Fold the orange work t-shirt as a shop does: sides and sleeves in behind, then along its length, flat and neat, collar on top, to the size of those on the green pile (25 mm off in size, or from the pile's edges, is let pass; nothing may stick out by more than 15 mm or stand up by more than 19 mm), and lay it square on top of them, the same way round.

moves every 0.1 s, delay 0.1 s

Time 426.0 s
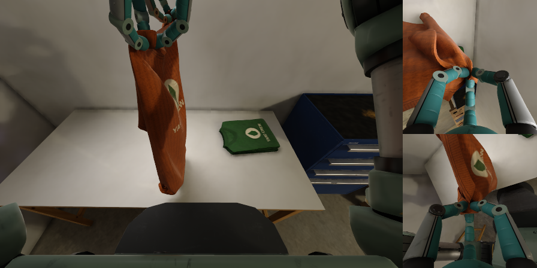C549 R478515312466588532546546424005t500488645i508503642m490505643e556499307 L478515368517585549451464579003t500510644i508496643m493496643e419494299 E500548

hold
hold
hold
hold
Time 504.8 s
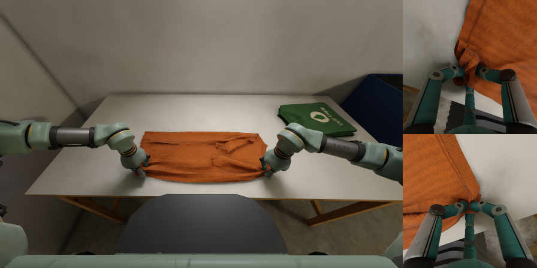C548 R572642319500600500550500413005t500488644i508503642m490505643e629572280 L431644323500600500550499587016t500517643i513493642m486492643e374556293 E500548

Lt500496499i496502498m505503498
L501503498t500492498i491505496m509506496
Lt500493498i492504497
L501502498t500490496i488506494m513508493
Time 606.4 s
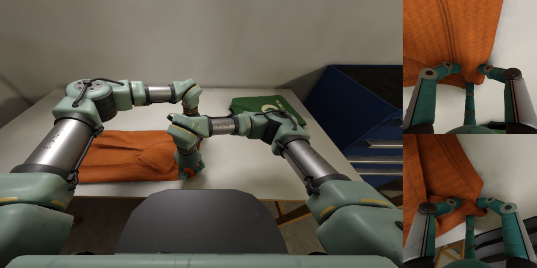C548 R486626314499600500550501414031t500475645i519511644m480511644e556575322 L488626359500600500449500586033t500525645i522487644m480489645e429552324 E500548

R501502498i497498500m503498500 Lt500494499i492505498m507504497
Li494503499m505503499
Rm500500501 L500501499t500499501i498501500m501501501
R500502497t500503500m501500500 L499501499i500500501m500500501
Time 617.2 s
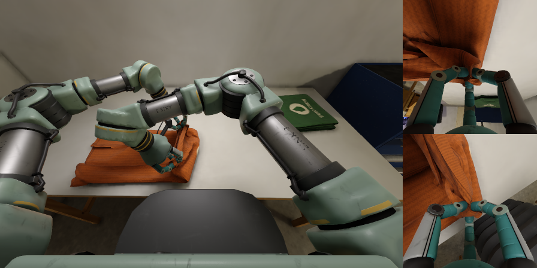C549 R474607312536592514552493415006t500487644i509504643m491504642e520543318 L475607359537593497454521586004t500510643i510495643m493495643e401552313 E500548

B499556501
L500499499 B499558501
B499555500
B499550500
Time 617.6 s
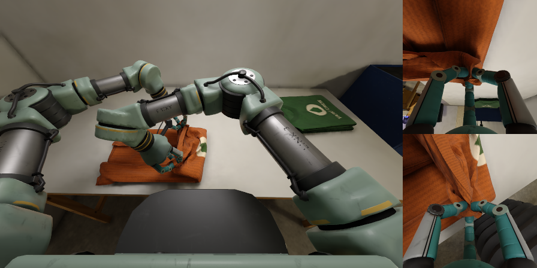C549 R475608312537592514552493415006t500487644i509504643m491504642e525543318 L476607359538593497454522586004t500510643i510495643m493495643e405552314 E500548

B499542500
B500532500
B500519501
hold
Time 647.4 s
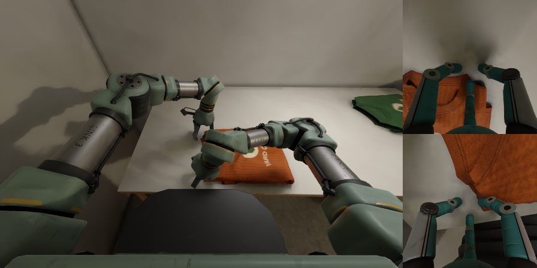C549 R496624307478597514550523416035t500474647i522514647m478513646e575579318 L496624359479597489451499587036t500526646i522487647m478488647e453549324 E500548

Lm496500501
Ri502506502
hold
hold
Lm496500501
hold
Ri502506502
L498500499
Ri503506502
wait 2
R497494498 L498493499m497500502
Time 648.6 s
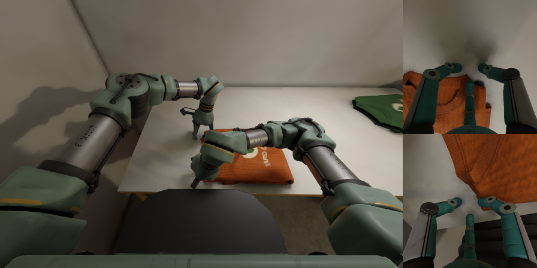C549 R496624306478597514550523416035t500474647i522513647m478513646e574579318 L495624359479597489451499587037t500526646i522487647m477487646e453549324 E500548

R496486498 L498485499
R496477498499500500500 L497477499501500499500
R498470498499500499500i501501500 L496472499m501500499
R501465498498500498500i499496499 L493468500502500497500m503500499
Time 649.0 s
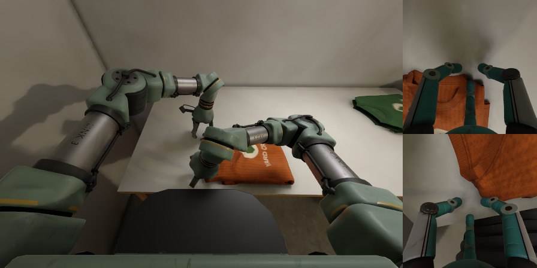C549 R495620306478597513550523416039t500474647i525519649m478513646e573577318 L495620359480597490451499587038t500526646i522487647m474487648e452546324 E500548

R504462499496501497500i498495498 L490467502504500496500m503500499
R509460500495501495500 L486466505505499495500
R512460500495501495500 L484466507505499494500
R515463499495500494500i499499500e507474503 L480467509505499494500
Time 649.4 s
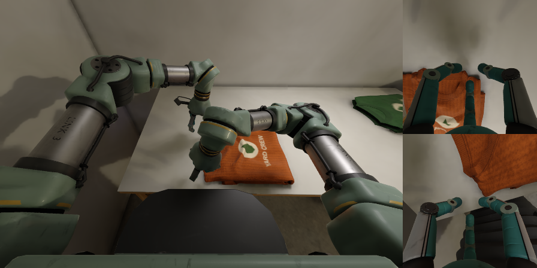C549 R497608306482598509550517415036t500474647i523514647m478513646e572568321 L492610360484599494450497587037t500526646i522487647m477487647e446539324 E500548

R518468499496500495500 L478468509505500493500
R521473499497500495500 L476471508504500494500
R523475499498500496500 L475473508503500495500
R527477499498500496500 L473476507
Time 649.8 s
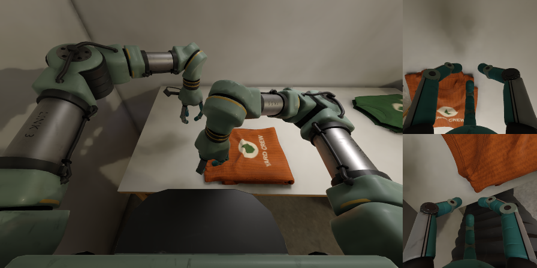C549 R504597306487599505550511414036t500474647i522514647m478513646e575559321 L485600364491600499450496586037t500526646i522487647m477487647e435533322 E500548

R530479499498500496500 L471477506501500497500
R534480499498500496500 L469478505
R536482499499500496500 L467479505500500497500
R539483499499500496500 L466481505
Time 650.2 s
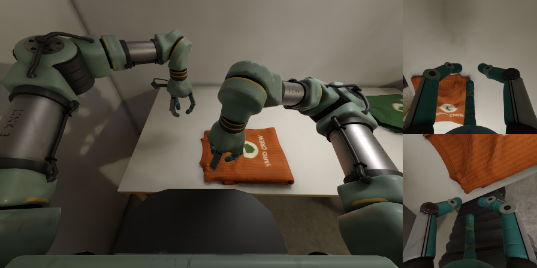C549 R514591306491600503551507414036t500474647i522513647m478513646e582553319 L476592366494600500450497586037t500526646i522487647m477487647e427529320 E500548

R541486499499500496500 L465483505500500498500
R542488499499500496500 L465485504500500498500
R542490499499500496500 L465487504500500498500
R541491499499501497500 L466490503500500498500
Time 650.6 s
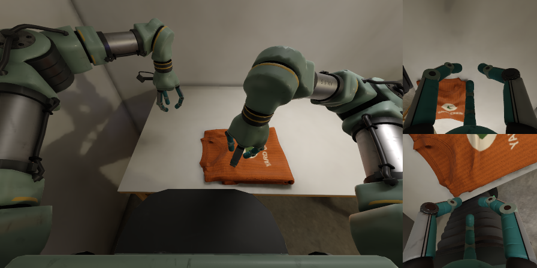C549 R527586306496600502551504414036t500474647i522513647m478513646e594547314 L464587368497600500449498586037t500526646i522487647m477487647e418526317 E500548

R540493498499501497500 L466491503500500498500
R539495498499500497500 L468493502
R535497498499500497500 L471494501500500498500
R524498498 L480496500
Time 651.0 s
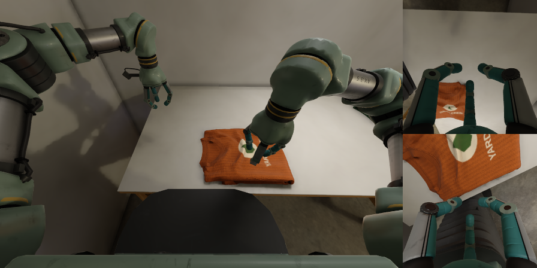C549 R541584306499600501551501414036t500474647i522513647m478513646e607544306 L454585370499600500450500586037t500526646i522487647m477487647e411525314 E500548

hold
R504499499
hold
hold
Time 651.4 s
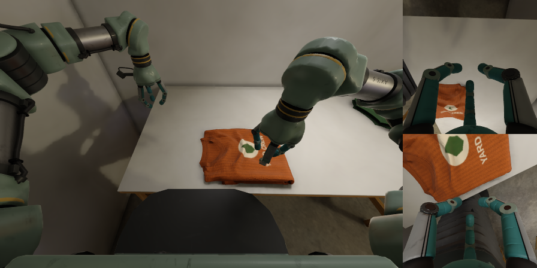C549 R545584306500600500551500414036t500474647i522513647m478513646e612543301 L450584370500600500450500586037t500526646i522487647m477487647e408525313 E500548

L500499499
B500497500
B500488500
B500474500
B500461500
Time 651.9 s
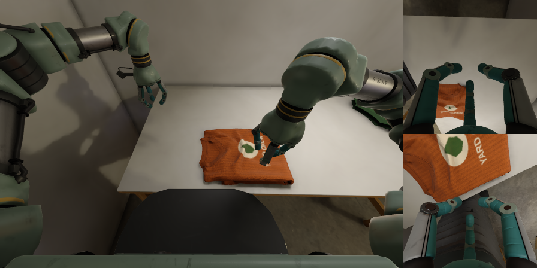C549 R546584306501600500551500414036t500474647i522513647m478513646e614543301 L450584370501600500450500586037t500526646i522487647m477487647e409525313 E500548

R507500499 B500450500
B500442500
B501438501
B501438501
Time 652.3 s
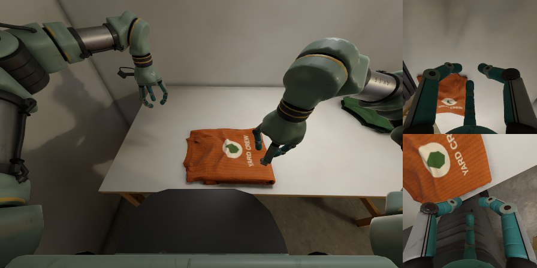C549 R546584306500600500551500414036t500474647i522513647m478513646e614544301 L451584370500600500450500586037t500526646i522487647m477487647e409525313 E500548

B500442501
B500448500
B500457500
B500469500
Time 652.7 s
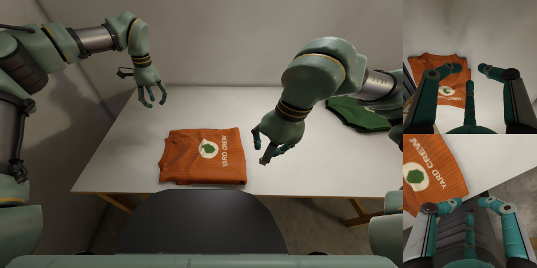C549 R545584306500600500551500414036t500474647i522513647m478513646e611543301 L449584370500600500450500586037t500526646i522487647m477487647e407525312 E500548

B500482500
hold
hold
hold
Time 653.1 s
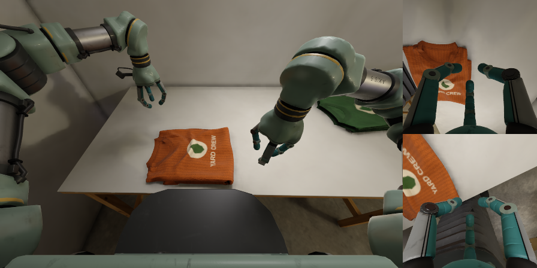C549 R544584306500600500551500414036t500474647i522513647m478513646e610543302 L449584370500600500449500586037t500526646i522487647m477487647e405525312 E500548

hold
hold
hold
hold
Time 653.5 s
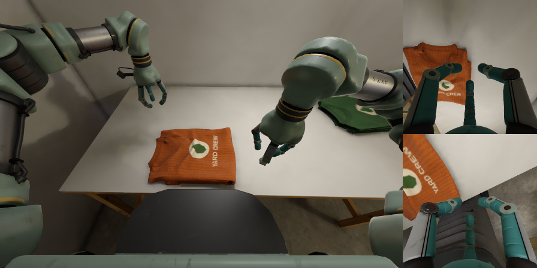C549 R545584306500600500551500414036t500474647i522513647m478513646e613543301 L450584370500600500450500586037t500526646i522487647m477487647e408525313 E500548

hold
hold
B500497500
B500487500
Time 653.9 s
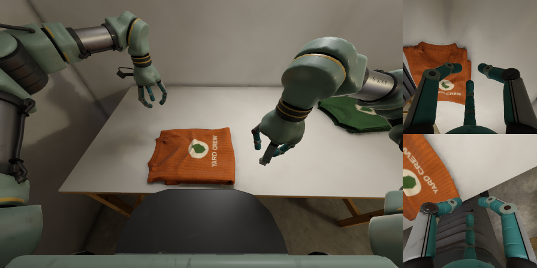C549 R545584306500600500551500414036t500474647i522513647m478513646e612543301 L450584370500600500450500586037t500526646i522487647m477487647e408525313 E500548

B500472500
B500457500
B500448499
B500444499
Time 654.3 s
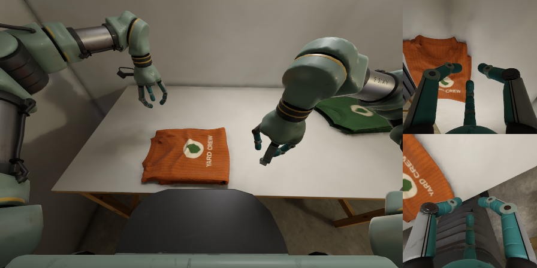C549 R547584306501600500551500414036t500474647i522513647m478513646e616544301 L451585370501600500450501586037t500526646i522487647m477487647e411525313 E500548

B501446499
B501454500
B500467500
B500483500
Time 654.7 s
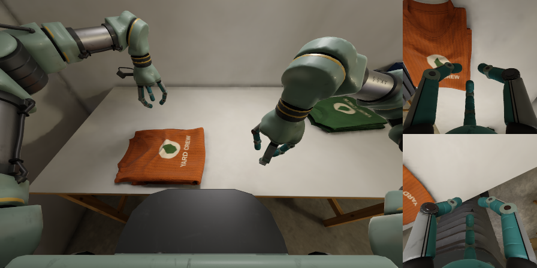C549 R545585306500600500551500414036t500474647i522513647m478513646e610543302 L449584370500600500450500586037t500526646i522487647m477487647e406525313 E500548

hold
hold
hold
hold
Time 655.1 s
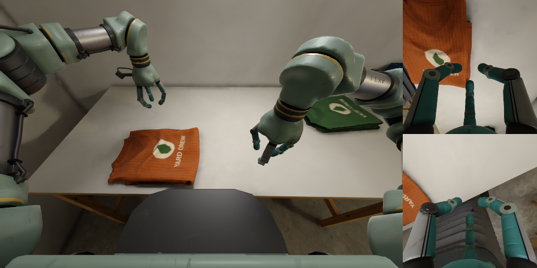C549 R544584306500600500551500414036t500474647i522513647m478513646e611543302 L449584370500600500449500586037t500526646i522487647m477487647e407525312 E500548

hold
hold
hold
hold
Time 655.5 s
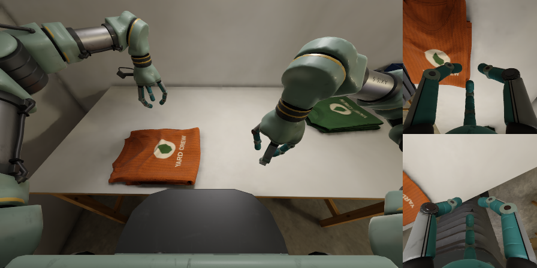C549 R545584306500600500551500414036t500474647i522513647m478513646e612543301 L450584370500600500450500586037t500526646i522487647m477487647e407525313 E500548

R497499499t500501500i499499500 L499499498t500501500i501499500
R488499498501500502500t500503499i497497498m502499499 L501499493500500498500t500502500i502499500m499499499
R478499498501500504500t500506498i492495497m506496498 L503500487500500495500t500503500i503498500m497499499
R467500497502499506500t500501500i498499500m500499500 L503500482500500493500
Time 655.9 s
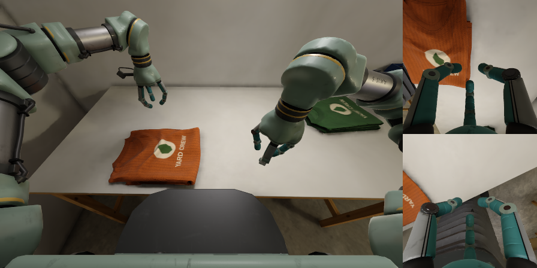C549 R545584306500600500550500414034t500475647i521513647m478513646e612544302 L450584370501600500450500586038t500527646i523487647m477487647e408525312 E500548

R461501497502500507500t500504499i495497499m505497499 L503502479500500492500t500503500i504498500m496498500
R458503497502500507500t500500501i501501501m500500501 L504502478500500492500
R457504498502500507500t500502499i497498499m503499499 L505503477500500493500t500504500i504498500m497498500
R456506498502499507500t500508497i490494495m509495496 L507504476500500493500i502499500
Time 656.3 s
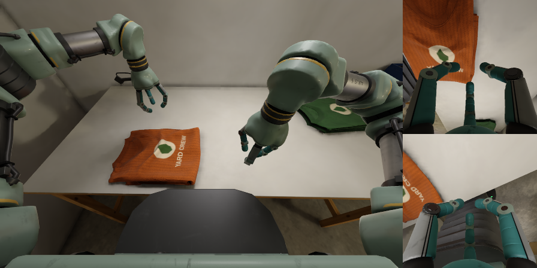C549 R533585305493600503551506414024t500479646i517510645m482510645e604547309 L451585364509600500450504586046t500530647i526485647m473485646e401527310 E500548

R456507497502499507500t500499501i501500501m499501501 L507505475500500493500t500504500i503498500m497498500
R456509497502499507500t500503500i496498499m504497499 L507507475500500492500
R456511497502500507500t500498502i503502503m497502503 L507508475500500492500t500503500i503498500m497498500
R457513497502500507500t500501500i499500500m501499500 L507509476500500492500
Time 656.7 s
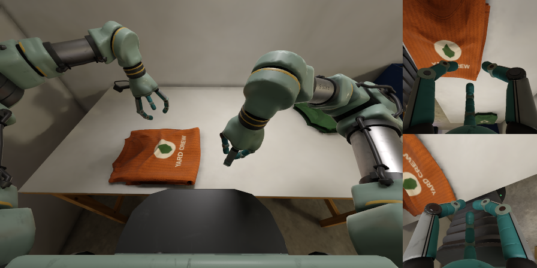C549 R518588305485599504551511415019t500481646i514508645m485509645e592551316 L454587356517599500450508586053t500535647i530483647m470483646e394531306 E500548

R458515497502500508500t500507497i492495496m508495496 L507510476500500493500t500503500i503498500m497498500
R460516497502500508500t500499500i501500500m500500501 L508510477500500493500
R462518498502500508500t500505499i495497498m506497498e471527506 L508511478500500493500t500504500i503498500m497498500
R464518498502499507500t500498502i503502503m497502503 L508511479500500492500
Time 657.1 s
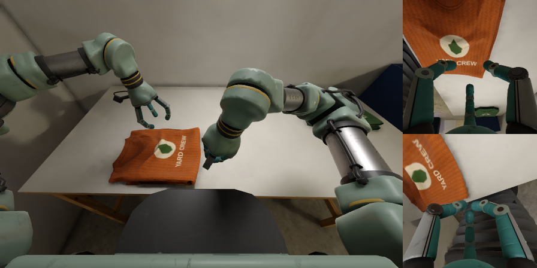C549 R504592305477597506550517415009t500486644i509505643m489506643e581557320 L456591349525597500451512586060t500538647i533481647m467481646e388536303 E500548

R467520498502499507500t500501502m500500502 L508512480500500492500i502499500
R469520498t500501500i499500500m502499500 L508513481500500492500
R471521498t500511495i488493493m513492492 L508514482500500493500
R473522498t500503499i498499499m503498499 L508515484500500495500
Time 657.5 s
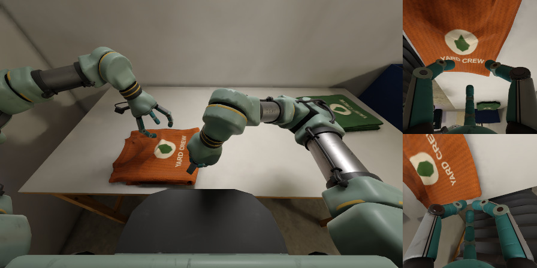C549 R492599304470595508549522416012t500485646i511507645m488507646e572565321 L459595342533594500452516586065t500540647i535480647m466480646e383542300 E500548

R475525498t500505498i494497497m506497497 L508516485
R478529499t500496502i504503503m496503503 L508517486
R481532499t500496502i505503503m495503503 L508518487
R486533499 L508518488
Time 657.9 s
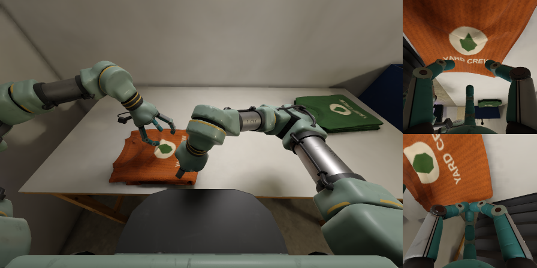C549 R483608304470595508549523416001t500490644i507504643m493504643e564571322 L462600338537593501453519586065t500541647i535480647m465480646e381547299 E500548

R491533498i503502502m497502502 L507518490
R495530499 L507516491
R499527499 L506514492
R500518499 L505509494
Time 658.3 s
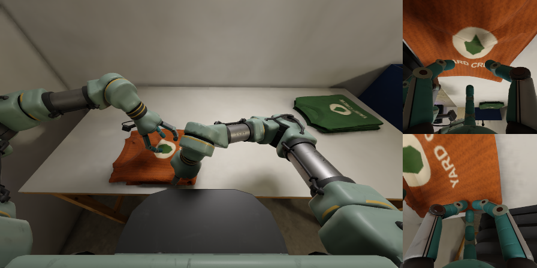C549 R479619304470595508549523416011t500486646i512507646m488507647e562578320 L464607334537593500453519586065t500541647i535480647m465480646e381550299 E500548

hold
hold
hold
R501500499i502501501
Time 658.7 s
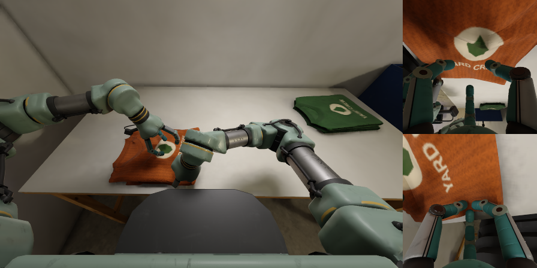C549 R479623304469595508549523416011t500486646i511506646m488507647e562582319 L465609333537593500453519586065t500541647i535480647m465480646e381552299 E500548

hold
hold
Ri503502502m499501500
L502499500
hold
Ri504502502
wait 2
L503504499
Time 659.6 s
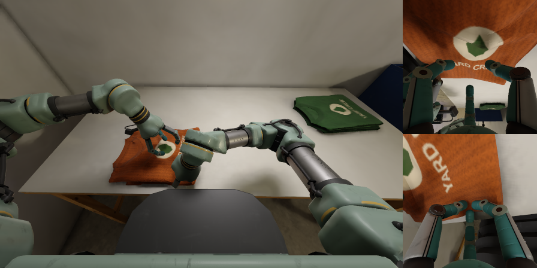C549 R479623304469595508549523416011t500486646i511506646m488507646e562582319 L465609333537593500453519586065t500541647i535480647m465480646e381552299 E500548

Ri505503503 L505509499
L505514499
L504516499
L502516499
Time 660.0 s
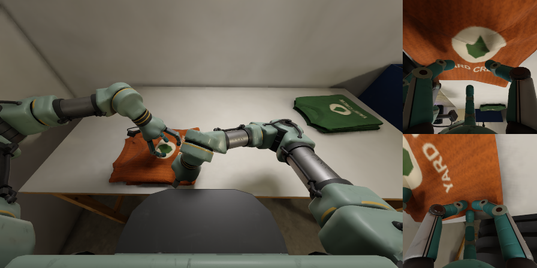C549 R479623304469595508549523416011t500486646i511506646m488507646e562582319 L466613334537593500453519586065t500541647i535480647m465480646e382553300 E500548

Ri506503503m499501501 L500516499
L496513499
L491510499
L488506499
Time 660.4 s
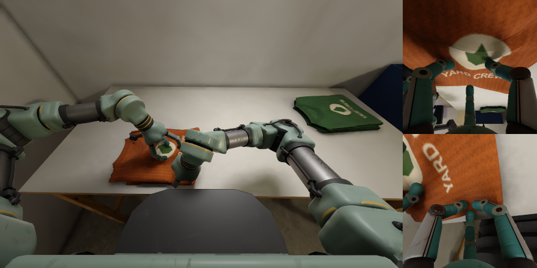C549 R479623304469595508549523416012t500486646i511507646m488507647e562582319 L465618334538593500453519586065t500541647i535480647m465480646e382557300 E500548

L486502499
L486500499
Ri507504502 L485499499
L485499499
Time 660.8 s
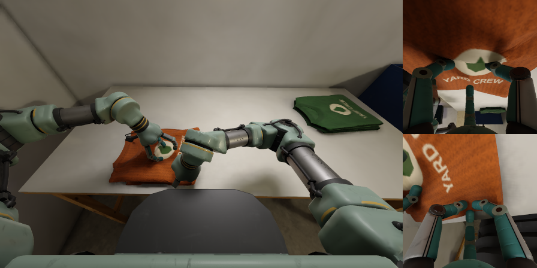C549 R479623304469595508549523416012t500486646i511507647m488507647e562582319 L461619334538593500453519586065t500541647i535480647m465480646e379557297 E500548

L485499499
L485499499
Ri506503503 L485498499
Rm499500500 L485498499
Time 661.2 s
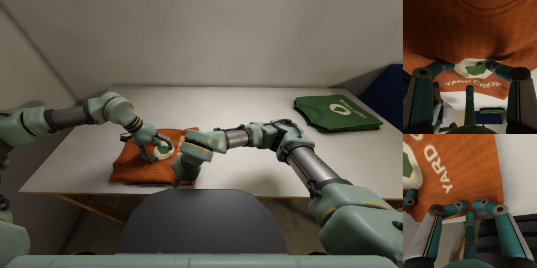C549 R479623304469595508549523416012t500486646i512507646m488507647e562582319 L456620334538593500453519586065t500540647i535480647m465480646e376557294 E500548

L485498499
L485499499
Ri507503504 L485499499
Rm500500501 L485499500
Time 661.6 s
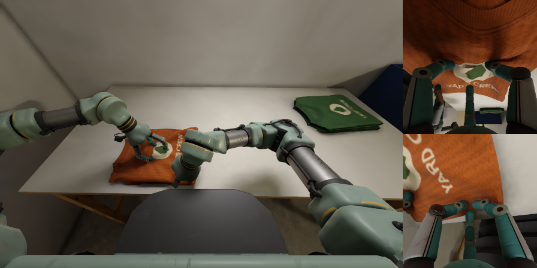C549 R479623304469595508549523416012t500486646i512507646m488507646e562582319 L450619334538593500453519586065t500540647i535480647m465480646e373557291 E500548

L485499500
L485499500e494497492
Ri507504503 L485499499e494496492
Rm499501500 L485498499
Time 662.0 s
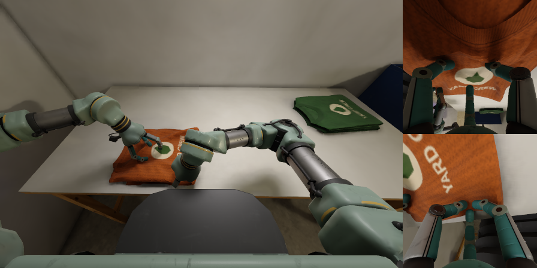C549 R479623304469595508549523416011t500486646i512507647m488506647e563582319 L445620334538593500453519586065t500540647i535480647m465480646e371557288 E500548

L485499499
L485498499
L485499499
L485499499
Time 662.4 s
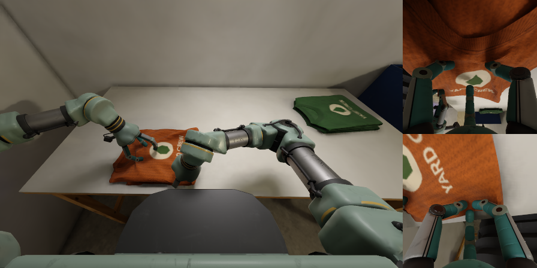C549 R479624304469595508549523416012t500486646i512507647m488507647e563582319 L440620334538593500453519586065t500540647i535480647m465480646e369556284 E500548

L486499499
L486499499
Rm499501500 L485498499
Ri508504503 L486495499
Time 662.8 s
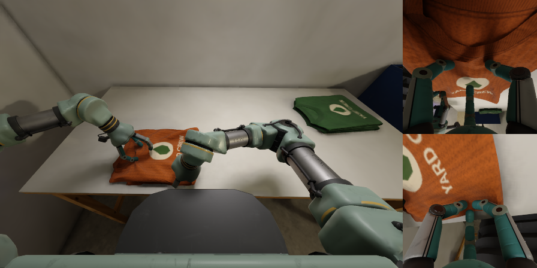C549 R479624304469595508549523416012t500486646i512507647m488507647e563582319 L435620334538593500453519586065t500540647i535479647m465480646e367556281 E500548

L487490499
L489481499
L490472500i501501500
L491463504
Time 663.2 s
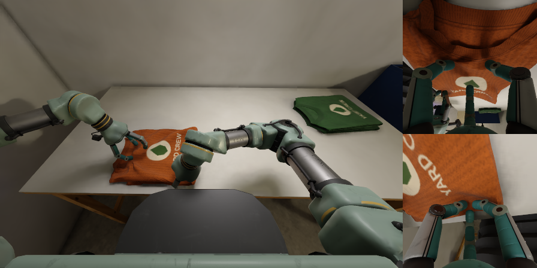C549 R479624304469595508549523416012t500486646i512507647m488507646e563582319 L430617334538593500453519586065t500540647i534479647m465480646e365555279 E500548

L492458510
L495454518
L498454525
L500457533i502503499
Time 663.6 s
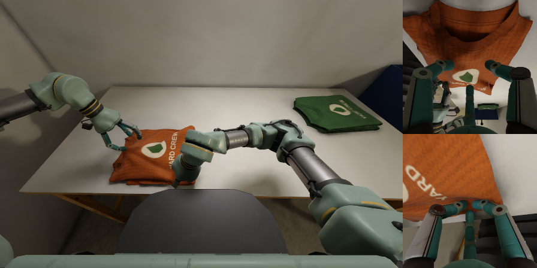C548 R479624305469595509549523416012t500486646i512507647m488507646e563582319 L428604338538593501453519586065t500540647i534478647m465480646e365550279 E500548

Ri508505503 L500464536
Rm500502501 L500475528
Rm500500501 L500486516i502506499
Ri508509503m501500500 Li502507499
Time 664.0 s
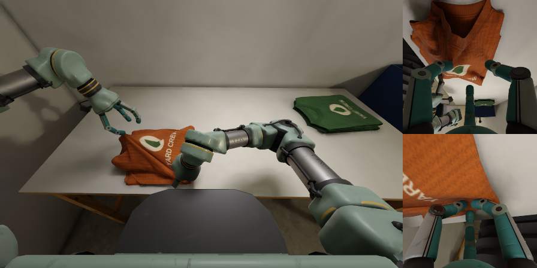C549 R479624305469595509548524416012t500486646i512504646m487508647e563582319 L428593348538593500453519586066t500540647i535475647m465480646e370545286 E500548

Ri508510504 Li502509499
Li502510499
Ri507511505
Rt500501501 Li501510499
Ri507512505
Li501510499
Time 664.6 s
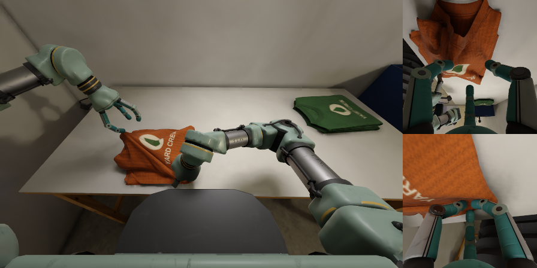C549 R479624305469595509549524416011t500486647i512504646m488508647e563582319 L428592348538592500453519586066t500540647i536478647m465480646e371544287 E500548

Ri508513504
Ri508513504
Rt500500499i508513504 Li501509499
Ri508513504
Ri508513504
Ri508513505
Ri509513505
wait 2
L500500497
Ri510512504 L501502493
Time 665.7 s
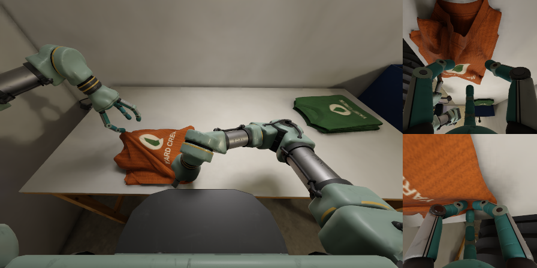C549 R479623305469595509548524416012t500486646i511508646m488508647e563582319 L428592348538592500453519586065t500540647i535480647m465480646e371544287 E500548

Ri510511504 L502505490
L502506488
L503507487i501506499
Ri510510504 L504508487
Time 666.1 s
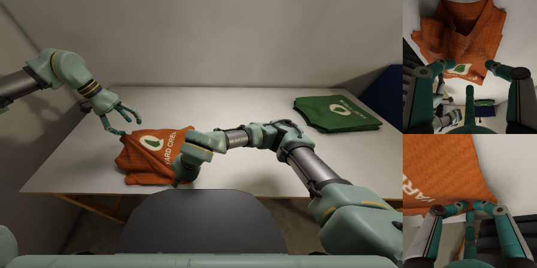C549 R479623305469595509549524416012t500486646i512508646m488508647e563582319 L429594346538593500453519586064t500540647i536482647m465480646e370545285 E500548

L505510487i500504499
L506511486
L507512487i500502499e498503497
Ri510509504 L507513487i500501500
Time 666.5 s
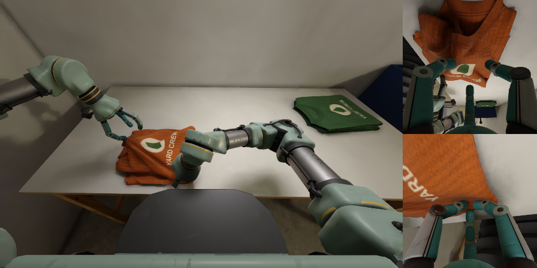C549 R479623305469595509549524416013t500486646i512509647m488508647e563582319 L430598342538593500453519586064t500540647i535484646m465480646e368547283 E500548

L508514487i501500500
Ri510508505 L509514488i501499500
L510515489i500498500
Ri509507504 L510515490
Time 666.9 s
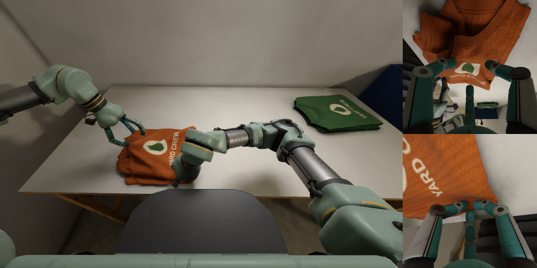C549 R479623305469595509549523416013t500486646i513509647m488508647e563581319 L432602338538593501453519586064t500540647i536484646m465480646e367547282 E500548

L511515491i500497501
Ri509506504 L512514492
L514513493
Ri509506504 L514512494
